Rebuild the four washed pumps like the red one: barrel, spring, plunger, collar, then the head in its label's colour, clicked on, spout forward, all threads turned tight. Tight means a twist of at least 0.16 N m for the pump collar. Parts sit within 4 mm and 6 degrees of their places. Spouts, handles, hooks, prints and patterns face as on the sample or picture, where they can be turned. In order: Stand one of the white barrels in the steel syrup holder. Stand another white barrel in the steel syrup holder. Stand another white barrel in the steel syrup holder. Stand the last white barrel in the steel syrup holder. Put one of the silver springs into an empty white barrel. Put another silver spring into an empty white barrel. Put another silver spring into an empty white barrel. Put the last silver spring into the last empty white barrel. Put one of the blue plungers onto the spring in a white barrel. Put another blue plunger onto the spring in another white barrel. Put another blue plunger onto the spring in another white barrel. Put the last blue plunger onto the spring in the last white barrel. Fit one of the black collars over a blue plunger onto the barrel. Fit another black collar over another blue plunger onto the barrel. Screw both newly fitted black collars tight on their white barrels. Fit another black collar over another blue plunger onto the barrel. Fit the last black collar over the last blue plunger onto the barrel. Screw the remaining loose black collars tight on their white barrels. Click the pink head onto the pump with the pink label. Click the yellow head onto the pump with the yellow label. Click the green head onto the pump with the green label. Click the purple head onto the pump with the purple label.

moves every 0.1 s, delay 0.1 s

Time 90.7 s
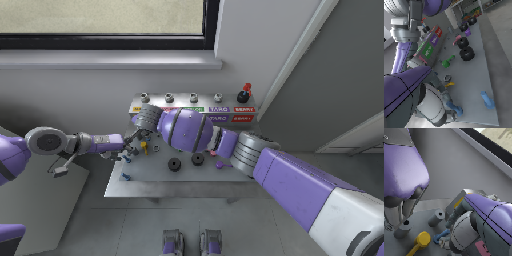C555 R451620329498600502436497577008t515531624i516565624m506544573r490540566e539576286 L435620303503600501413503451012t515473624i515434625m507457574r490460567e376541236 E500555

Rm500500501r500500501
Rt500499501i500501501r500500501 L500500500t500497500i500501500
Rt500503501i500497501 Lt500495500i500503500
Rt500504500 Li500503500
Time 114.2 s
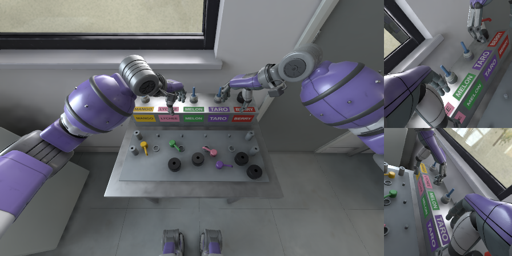C555 R540590336497600501422497562056t515513625i521583625m504585625r488584622e609557265 L489595339502600503457503410059t515489624i521416625m504416625r488416621e416572278 E500555

R514525457499480499500t500497500i500501500m500499500 L525523454498496501500t500501500i500501500m500501500
R514527456499480499500i500501500 L524523453498496501500e513520487
R514528457499481499500 L523522455499496500500
R513528460500483499500 L522520458499497500500
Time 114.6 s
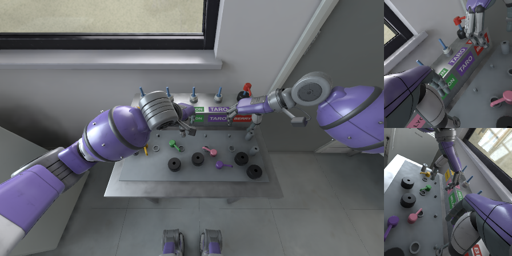C555 R546600318499600500407499538056t515512625i521583625m504583626r488584622e617554252 L499605319501600501462501408056t515488625i521417626m504417625r488416621e421581272 E500555

R511525466500487499500 L519517464499498501500
R508521473499490499500 L515513471499499501500
R506517481499494499500 L511510479
R503512489500496500500 L507506487500499500500
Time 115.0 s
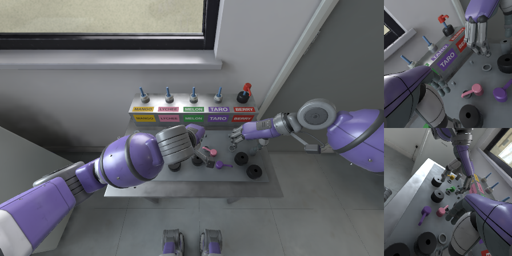C555 R550610305500600500402500521057t515511625i521583625m504583626r488584622e620552245 L506611306500600500465500407058t515490624i521417625m504417625r488416621e426587268 E500555

R502507495500498500500 L504503492
R501503498
hold
hold
